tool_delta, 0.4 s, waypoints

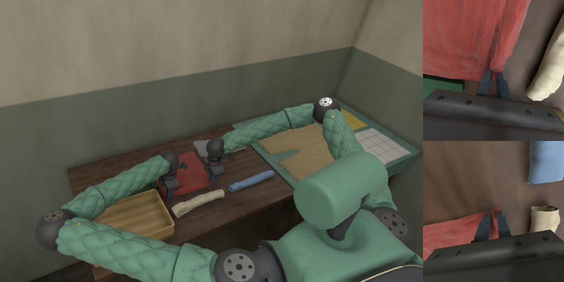R 83 1059 1039, 0 100 1, 48 1 -87, 17. L -118 1059 934, 0 100 0, 48 0 -88, 14. Camera 1073, 5 62 79, 100 -7 0

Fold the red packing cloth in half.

R500506502500500499489 L499506502500499500490
